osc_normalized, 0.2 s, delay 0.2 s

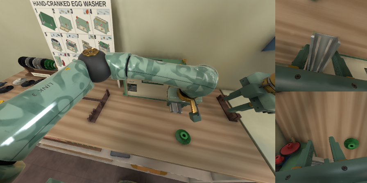R 476 -292 173, 27 14 -95, -96 -8 -28, 37. L 493 -109 104, 33 0 -94, -1 100 0, 52. Base. Head 11 45. Camera 199 16 454, 70 13 -71, 19 -98 0

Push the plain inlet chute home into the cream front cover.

[0.000, 0.000, 0.000, 0.000, 0.000, 0.000, 0.33, 0.011, 0.001, -0.001, 0.000, 0.000, 0.000, 0.24, 0.000, 0.000, 0.000, 0.000, 0.000]
